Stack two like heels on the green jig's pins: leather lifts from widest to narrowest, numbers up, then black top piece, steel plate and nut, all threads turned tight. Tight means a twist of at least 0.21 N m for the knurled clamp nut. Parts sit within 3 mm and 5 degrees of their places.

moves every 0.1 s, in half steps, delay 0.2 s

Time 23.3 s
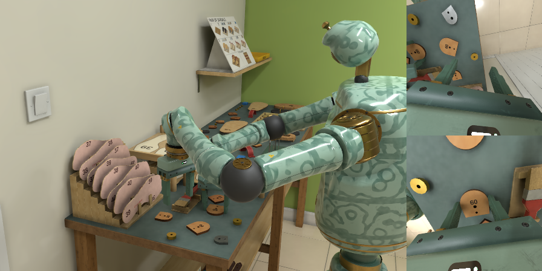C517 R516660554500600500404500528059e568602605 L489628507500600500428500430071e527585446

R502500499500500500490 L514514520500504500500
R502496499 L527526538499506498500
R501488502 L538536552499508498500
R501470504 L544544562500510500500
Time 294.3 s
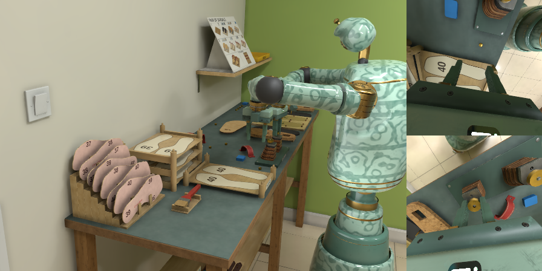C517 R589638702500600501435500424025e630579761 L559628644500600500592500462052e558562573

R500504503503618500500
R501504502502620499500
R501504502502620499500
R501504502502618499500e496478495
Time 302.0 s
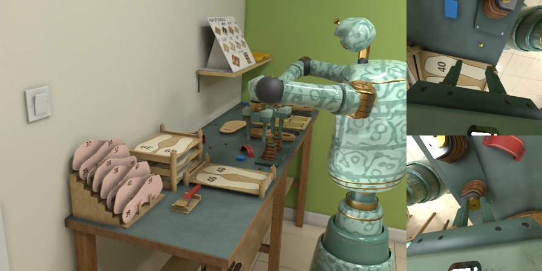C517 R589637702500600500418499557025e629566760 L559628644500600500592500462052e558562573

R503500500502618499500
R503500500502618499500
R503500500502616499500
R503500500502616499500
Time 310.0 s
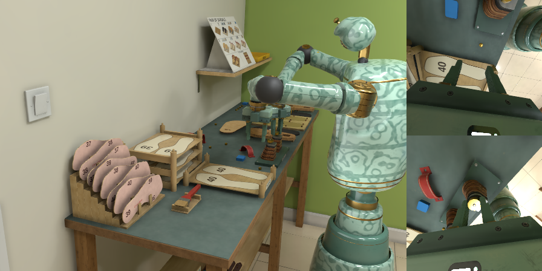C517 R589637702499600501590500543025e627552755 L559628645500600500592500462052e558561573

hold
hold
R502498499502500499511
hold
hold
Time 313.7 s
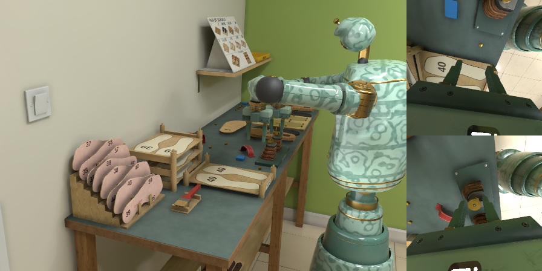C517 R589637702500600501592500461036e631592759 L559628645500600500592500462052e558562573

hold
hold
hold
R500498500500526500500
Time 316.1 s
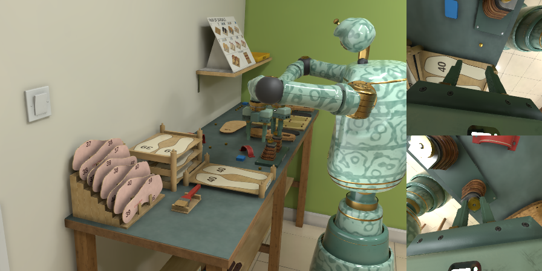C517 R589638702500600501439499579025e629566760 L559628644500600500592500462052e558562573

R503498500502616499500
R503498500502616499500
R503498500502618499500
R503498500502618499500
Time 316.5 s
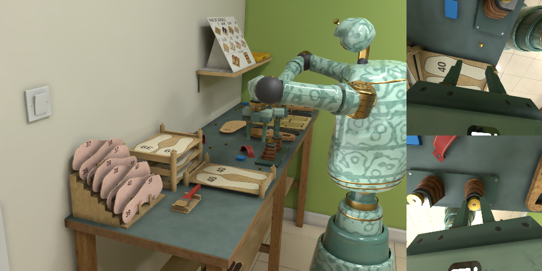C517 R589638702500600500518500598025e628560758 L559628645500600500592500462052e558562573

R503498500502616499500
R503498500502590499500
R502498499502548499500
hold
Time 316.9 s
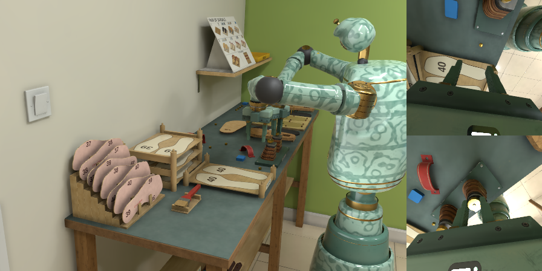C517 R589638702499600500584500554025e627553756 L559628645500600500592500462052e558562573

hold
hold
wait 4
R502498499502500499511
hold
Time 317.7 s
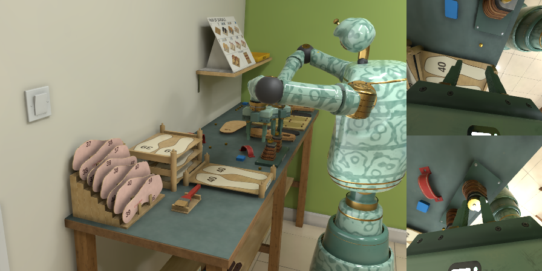C517 R589638702500600501590500543025e627551755 L559628645500600500592500462052e558562573

R502498499
hold
R500498500500474500500
R500498500500430500500
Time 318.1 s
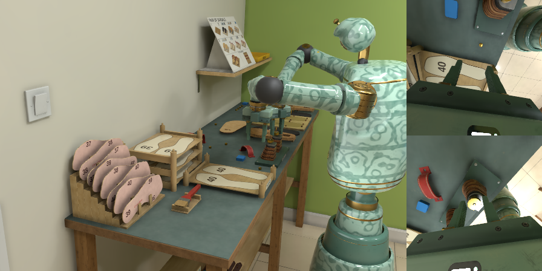C517 R589637702500600501590500543036e626551754 L559628644500600500592500462052e558562573

R503500500499398498500
R503500500499386498500
R501500502499384498500
R500500500500382500500
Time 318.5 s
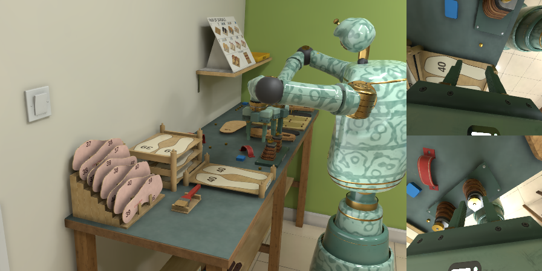C517 R589637702500600501572499569036e627554756 L559628645500600500592500462052e558562573

R500500500500382500500
R502500499500384500500
R502500499499384498500
R503500500499384498500
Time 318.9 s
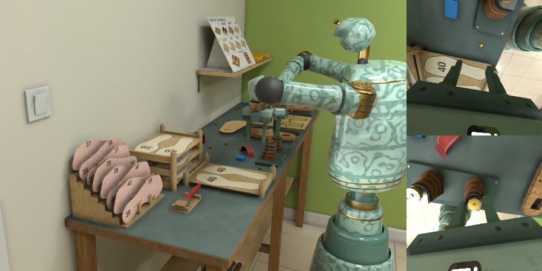C517 R589637702500600501497499600036e628561758 L559628645500600500592500462052e558562573

R501500502500382500500
R500498500498382501500e505536506
R500498500500384500500
R500500500500384500500
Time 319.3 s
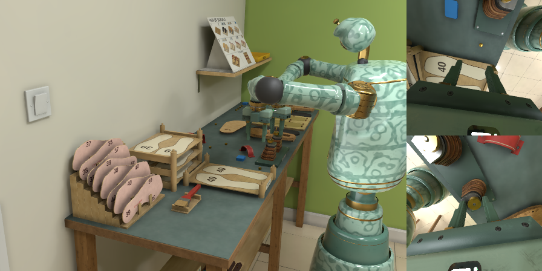C517 R589638702500600501418500557036e628567760 L559628645500600500592500462052e558562573

R502500499500384500500
R502500499499384498500
R503500500499382498500
R500500500500382500500
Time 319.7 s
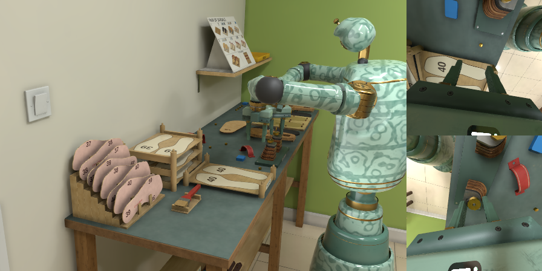C517 R589637702500600501403500477036e629574761 L559628645500600500592500462052e558562573

R500498500498384501500
R500498500498384501500
R501500502500384500500
R502500499500382500500
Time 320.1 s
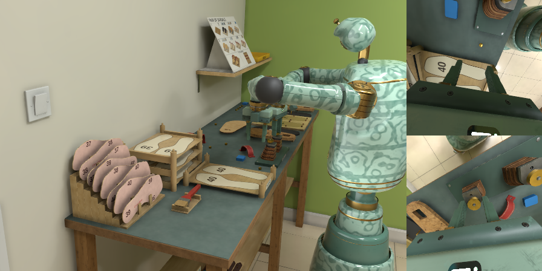C517 R589637702500600501452501412036e630579761 L559628645500600500592500462052e558562573

R502500499499382498500
R502500499499384498500e503536495
R500500500500384500500
R500500500500384500500
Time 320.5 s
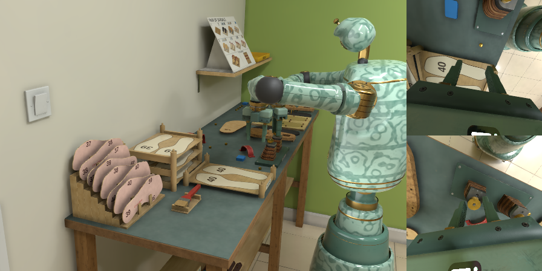C517 R589637702500600501523501403036e631585760 L559628645500600500592500462052e558562573

R502498499500408500500
R502500499500452500500
hold
hold
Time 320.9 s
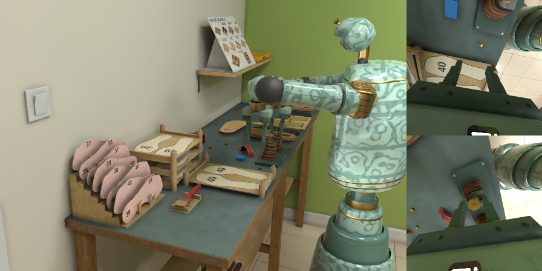C517 R589637702500600501590501456036e631592759 L559628645500600500592500462052e558562573

R500498500500502500464
hold
hold
hold
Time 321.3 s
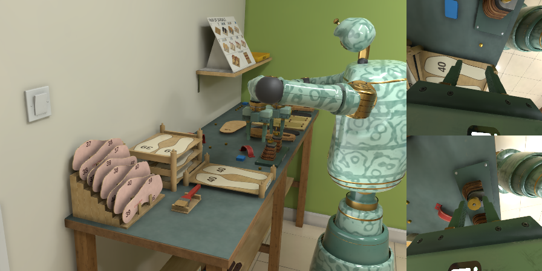C517 R589637702500600501592501461034e631592759 L559628645500600500592500462052e558562573

R503500500500524500500
R503500500500568500500
R503500500500604500500
R502500499500618500500
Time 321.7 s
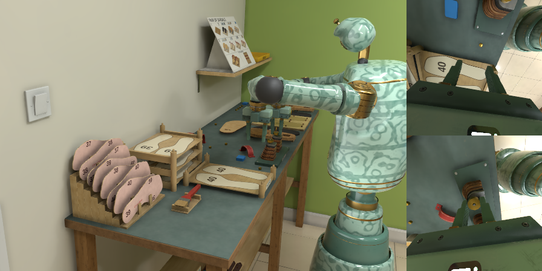C517 R589637702500600501590501456025e631592759 L559628645500600500592500462052e558562573

R502500499501618502500e498474504
R502500499501618502500
R503500500501616502500
R503500500502616499500
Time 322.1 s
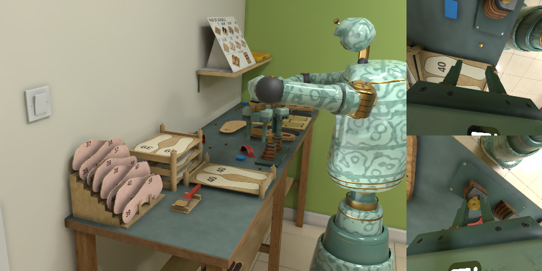C517 R589637702500600501533501406025e631586760 L559628645500600500592500462052e558562573

R502500499502616499500
R502500499502618499500
R502500499503618500500
R502500499503616500500
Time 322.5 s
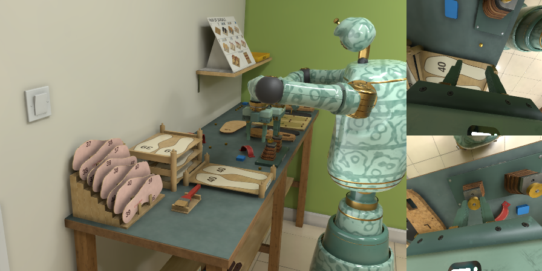C517 R589638702500600501452500412025e630580761 L559628645500600500592500462052e558562573

R502500499502616499500
R502500499500616500500
R502500499500618500500
R502500499500618500500
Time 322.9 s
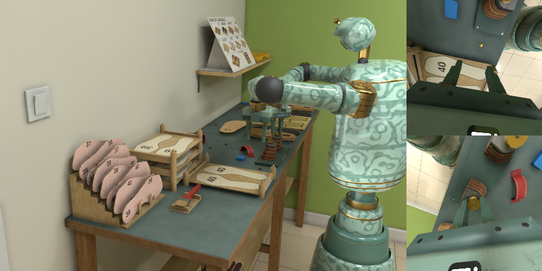C517 R589638702500600501403500477025e629573761 L559628645500600499592500462052e558562573

R502500499502616499500
R502500499502616499500e495478494
R502500499503616500500
R502500499501616502500
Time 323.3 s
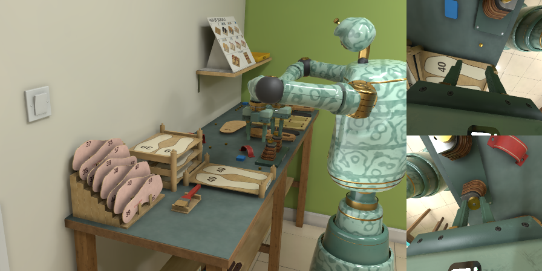C517 R589638702500600501418500557025e629567760 L559628645500600500592500462052e558562573

R502500499501618502500
R502500499501618502500
R502500499502616499500
R502500499502616499500
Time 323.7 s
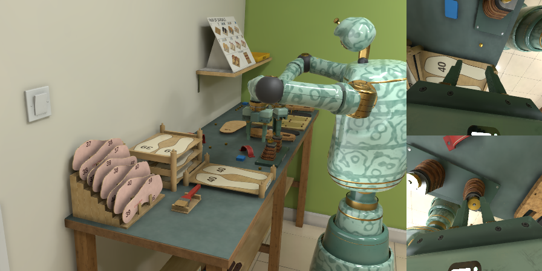C517 R589638702500600501487499599025e628562759 L559628645500600500592500462052e558562573

R502500499503618500500
R502500499503618500500
R502500499502592499500
R502500499500548500500
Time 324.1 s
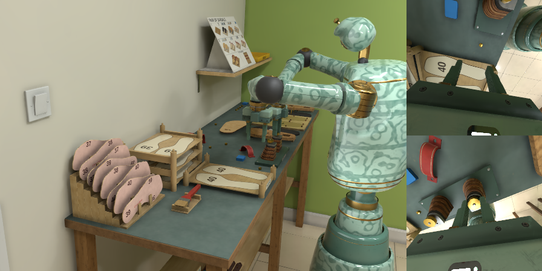C517 R589638702500600501557500582025e627555756 L559628645500600499592500462052e558562573

hold
hold
hold
R502500499500498500511
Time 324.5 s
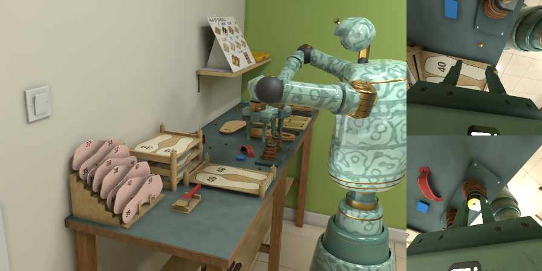C517 R589638702500600501591500542025e627552755 L559628645500600500592500462052e558562573

hold
hold
R500498500
R500498500500476500500
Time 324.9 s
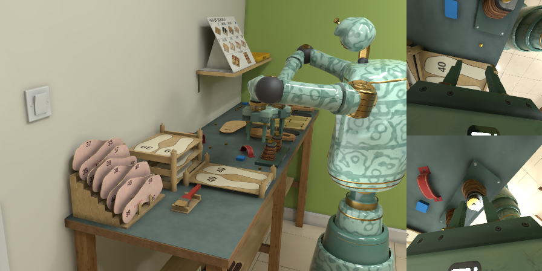C517 R589638702500600501590500543036e627552755 L559628645500600500592500462052e558562573

R500498500500434500500
R500500500500404500500
R500500500500392500500
R500498500500390500500
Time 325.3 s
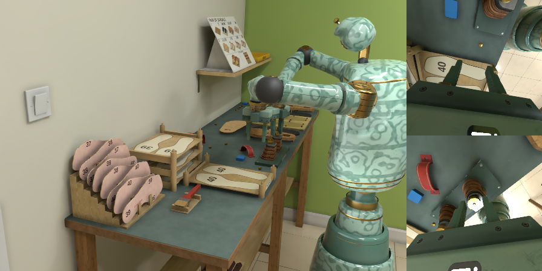C517 R589638702500600501580499560036e627553755 L559628645500600500592500462052e558562573

R501498502499390498500
R503500500499390498500
R502500499500390500500
R500500500500414500500
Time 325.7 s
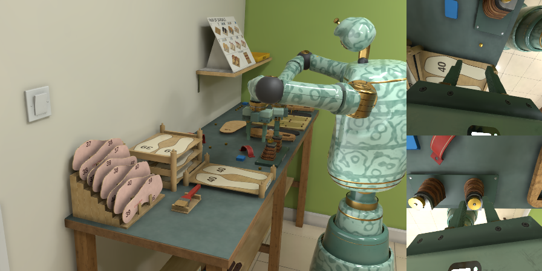C517 R589638702500600501505499600036e628559758 L559628645500600500592500462052e558562573

R500500500500456500500
hold
hold
R502498499500502500464
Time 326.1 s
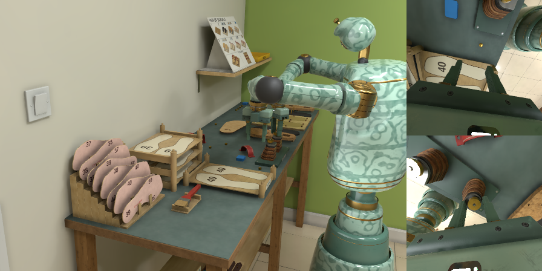C517 R589638702500600501457499590036e628564759 L559628645500600500592500462052e558562573

hold
R500500500500500500500
R502500499
R502500499500520500500
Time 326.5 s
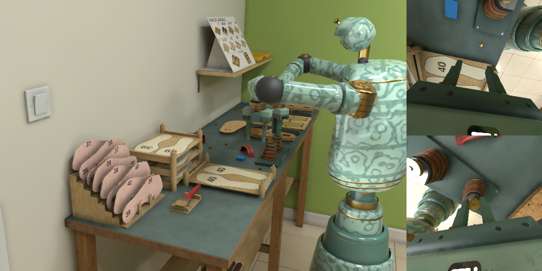C517 R589638702500600501457499590025e628563759 L559628645500600500592500462052e558562573

R502500499500558500500
R502500499500586500500
R502500499500596500500
R502500499501598502500
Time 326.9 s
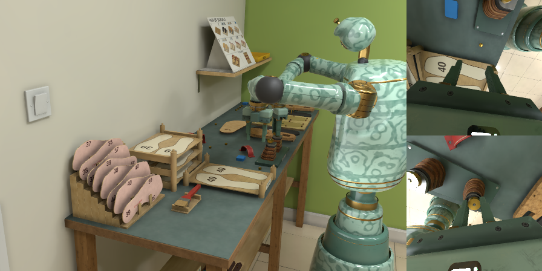C517 R589638702500600501482499598025e628562759 L559628645500600500592500462052e558562573

R502500499501598502500e498482494
R502500499500576500500
R502500499500540500500
hold
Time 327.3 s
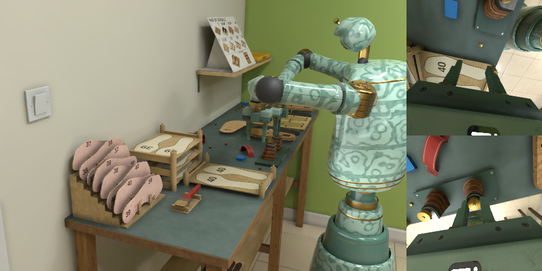C517 R589638702500600501548499588026e627557757 L559628645500600499592500462052e558562573

hold
hold
R500500500500502500514
hold
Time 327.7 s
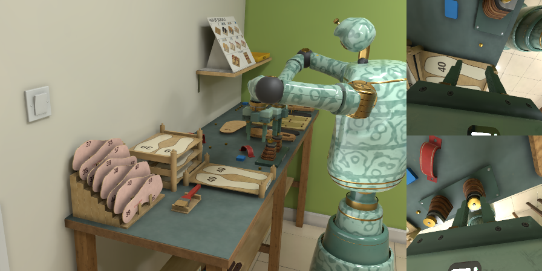C517 R589638702500600501556499583026e627557757 L559628645500600500592500462052e558562573

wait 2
R502498499
R502496499
R501486502
R501470504
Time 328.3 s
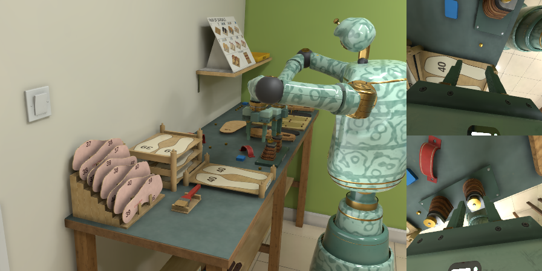C517 R589638702500600501557499582040e627557757 L559628645500600500592500462052e558562573

R507454515
R516444534
R523442559
R533444582
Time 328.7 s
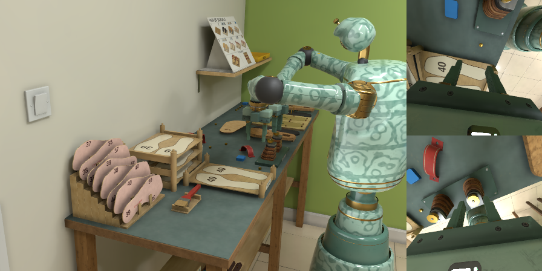C517 R589632703500600501557500582040e630553758 L559628645500600500592500462052e558562573

R540448594
R541452599
R536458590
R531466574
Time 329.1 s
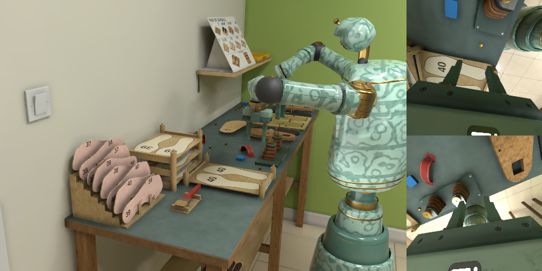C517 R594622716499600500557500582040e646549767 L559628645500600500592500462052e558562573

R520478549
R511490522
hold
hold
